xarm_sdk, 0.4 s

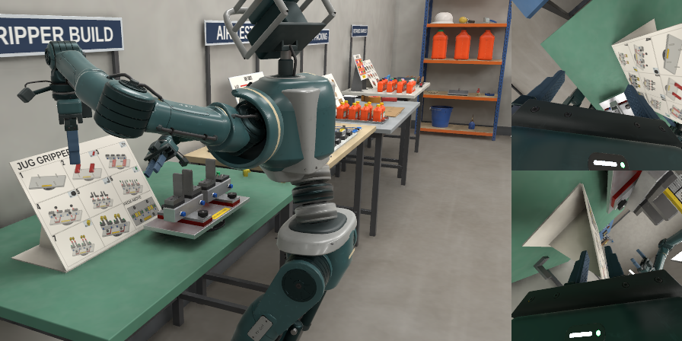R 521 -92 135, -22 90 -37, -87 0 50, 30. L 381 383 316, 0 0 -100, 71 -71 0, 110. Base. Camera -431 1210 578, 39 -88 -27, -91 -41 0
right.set_servo_cartesian([521.4, -91.8, 134.7, 126.8, 51.2, -136.3])
right.set_gripper_position(230)
left.set_servo_cartesian([381.3, 382.6, 315.8, 179.8, 0.1, 45.0])
left.set_gripper_position(850)
base.move(0.0, 0.0, 0.0)

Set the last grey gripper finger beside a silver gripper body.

right.set_servo_cartesian([510.1, -95.3, 166.6, 147.6, 43.6, -104.3])
left.set_servo_cartesian([381.2, 382.8, 315.8, 179.8, 0.1, 45.0])
base.move(-0.2, 0.0, 0.0)
